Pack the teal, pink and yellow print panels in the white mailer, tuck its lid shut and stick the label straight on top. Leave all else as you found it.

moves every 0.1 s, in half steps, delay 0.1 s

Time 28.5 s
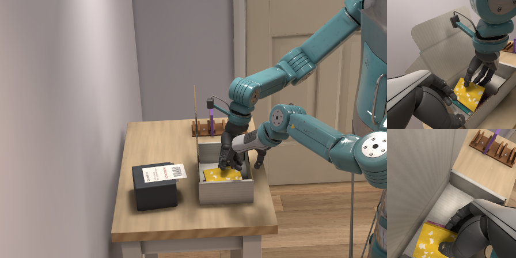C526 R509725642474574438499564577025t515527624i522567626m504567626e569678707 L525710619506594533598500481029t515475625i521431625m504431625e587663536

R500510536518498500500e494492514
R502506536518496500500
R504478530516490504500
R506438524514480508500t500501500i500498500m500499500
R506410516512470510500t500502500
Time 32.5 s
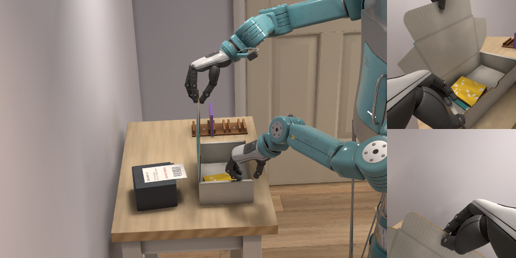C526 R494673645471592474405470499000t515537624i521553626m504552626e555649727 L524718619506594534598501481029t515475625i521431625m504432624e588666538

R532520500499500544500
R532526500499500544500i499488495m500493497 Lm499495503
R532532500501500544500t501514495i499487495
R528540500501500544500 Lm499494503
R524546500501500542500e530550500
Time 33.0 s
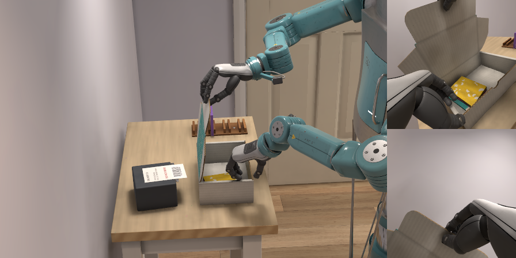C526 R502675645437573473424435499000t516541623i522554626m504553626e562660732 L525718619505594534598501481029t515475625i521431625m504432625e588666538

R520550500502500540500e526544496
R516554500502500536500e526542490
R510556500502500532500e524538486
R506550500500500530500e518532482 Lm500494502
R504542500500502528500t501514495i497488495m501491496
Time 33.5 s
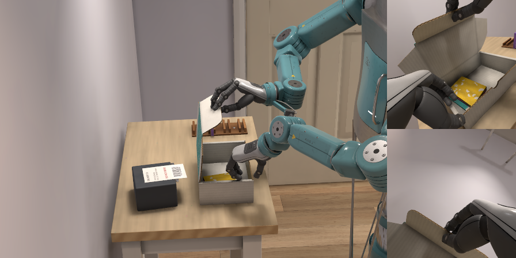C526 R507682646415545472453412499000t517542623i523554626m504555627e569671731 L525718619505594534598501481029t515475625i521431625m504432625e588666538

R502538500500502524500t501511496i498491497m501493497
R498534500500500518500t500505498i500498499m500498499
R496528500502500514500t500501499i501501500m499500500 Lm500493502
R496520500t501500500i501502500m499500500
R496512500500500502500t501499500i500502500m500500499
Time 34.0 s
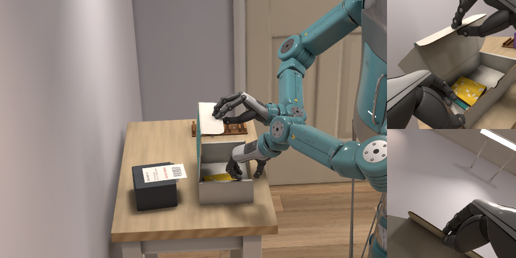C526 R508689646407526473473404500002t516539624i523555626m504557627e571676726 L525718619505594534598501481029t515475625i521431625m504431625e588666538

Rt501498500i500502500m500501499 Lm499493503
R498506500500500498500t500494500i500506499m501505499
Rt499488500i500514499m501511498
Rt499487500i500515498m501513498 Lm499492503
Rt499491500i498512497m501509497
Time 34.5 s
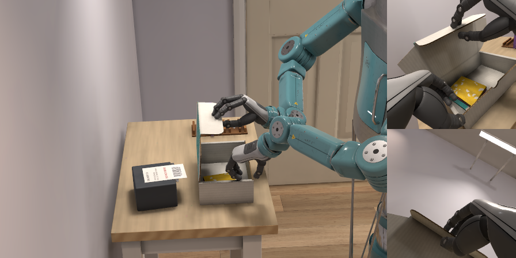C526 R508690646407525472475403500016t516533624i523564626m504565627e572677726 L525718619506594534598501481029t515475625i521431625m504431625e588666538

Ri497506498 Lm499492504
R496502500i497501499
Ri498498500m500497500
Ri499497500m499496500
R500498502500498496500i499496501m499495501
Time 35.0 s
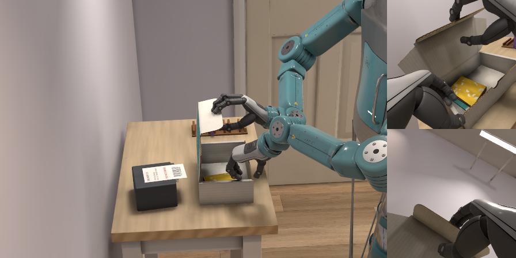C526 R508690646407525473474403500036t515524624i520576624m505576624e572677726 L525718619506594534598501481029t515475625i521431625m504431625e588666538

R508482506498496484500i500495501m499494500 Lm500491503
R516466514498494474500i500495501m500494500 L500508498
R520458520496492468500i501496501m500495500e497466554 L500492492
R518460530496490462500m500496500e499456562 L496476486502498498500
R507466554495492454500i501499500e507442580 L484462480504496498500m500496501
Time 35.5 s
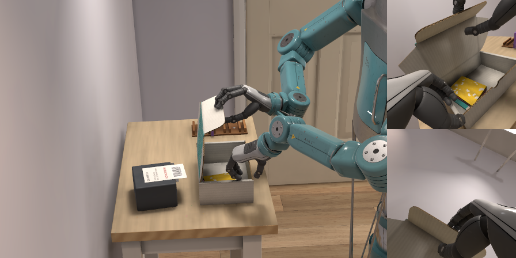C526 R511685648414539468459409500030t515524624i520570625m504570625e572672734 L525717618506594533598500481031t515475625i521431625m504427627e588666537

R501474580495494448500i501500500e517426594 L472454472506494498500m500505498
R497478596495494442500e527410600 L458452463512492498500m500507497
R491482598495494440500m500501500e535400596 L447452455514490498500
R485488596495494438500m500502500 L443450451516488498500m500503499
R473502590491494438500 L443450453516488498500
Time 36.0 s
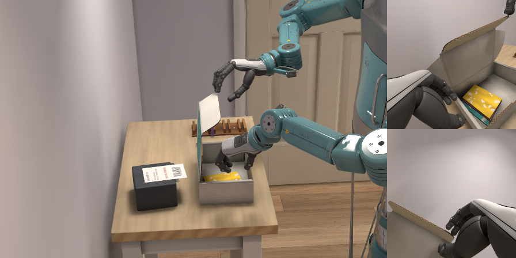C526 R512679668444573461421439499029t515524624i521569625m504567625e577652758 L516705610505591541599500487030t515475625i521431625m504429626e587659533

R451524581485494440500 L439450457516488500500
R433538567481494444500e496448508 L438456463514488498500
R431536547481496456500e474456490 L442464475512490498500
R436530531484498464500e460466476 L450474487510492500500
R442528521488498472500 L456478495508494500500
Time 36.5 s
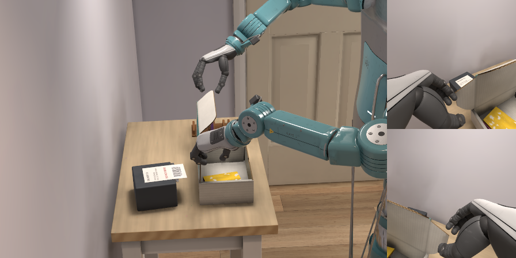C526 R501685687487585449401484498030t515524624i521569626m504569625e580635765 L500693600502584553600499497030t515475625i521431625m504430625e584654533

R450518511490498480500 L464484500506494500500
R464512504494498486500 L474492502
R482506498 L488496502
hold
hold
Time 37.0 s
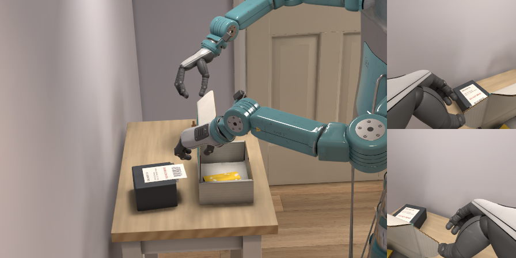C526 R490689690502582443400501497030t515524624i521569626m504569625e571632759 L492689600500582557600499501030t515475625i521431625m504430625e580653537

hold
R504518490500502502500 L504518510500500502500
R508534478500502504500 L508534522500498504500
R510538474 L508540526
R504532476t500502500i500497500m500498500 L504534524t500497500i500503500m500503500
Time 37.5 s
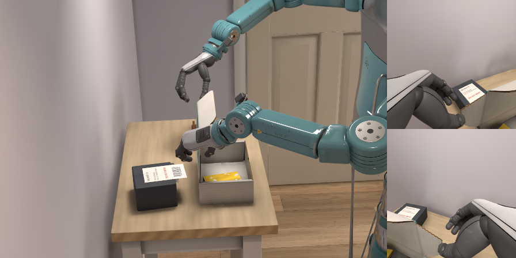C526 R491693687501582443400500498030t515524624i521569626m504569625e571634758 L493693602498582557600501502030t515475625i521431625m504430625e581655537

R500530478t500504500i500495500m500496500 L502530520t500495500i500505500m500505500
R500526482i500494500 L500524518t500495500i500505500m500505500e496506510
Rt500503501i500494500m500496501 L498514510t500495500i500505500m500505500
R500504498t500503501i500494500m500496501 L498504504t500495500i500505500m500505500
Rt500503500i500494500m500495500 Li500505500m500505500
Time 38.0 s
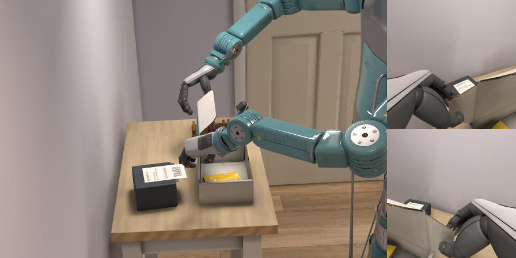C526 R492699682500582443400499498021t515528624i521563626m504565625e569638755 L493699607498582557600501502019t516470625i521436625m504436625e580658540

Rt500505500i500494500m500494500 Lt499495500i500506500m500505500
Rt500506500i500494500m500494500 Lt499495500i500506500m500505500
Ri500494500m500494500 Lt500495500i500506500m500505500
Rt500505500i500494500m500494500 Lt500495500i500506500m500506500
Rt499506499m500494499 Lt500495500i500505500m500506500
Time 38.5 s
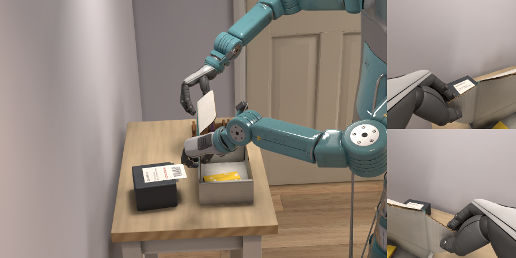C526 R492700682500582443400499498006t516535625i521554626m504557626e569638755 L493699607498582557600501502004t515463625i521445626m504443626e580658540

Rt499506499m500495499 Lt500498499i500502499m500501499
Rt500503499i500495498m500499499 Lt501492497i499505497m500501498
Rt501509497i499491497m500497499 Lt502486494i499509495m500503497
Rt502516494i498488495m501496497 Lt502481493i499510495m500505498
Rt502518493i498487495m501495497 Lt502482493m500504498
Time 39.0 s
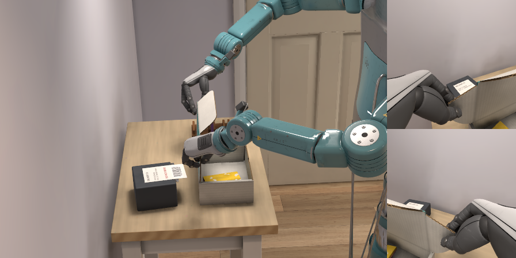C526 R492700683500582443400499498000t515537625i522551626m504552625e569638755 L493699607498582557600501502000t515462624i521448626m504447624e580658540

R502500500t502518493m501494497 L502500498500498500500i499512495m501505498
R508502500500510500500m500495498 L508500498500488500500
R514502498500524500500i499487495 L512502500500476500500
R518502498500534500500 L518502502500466500500
R520502496498540500500 L520502504500460500500
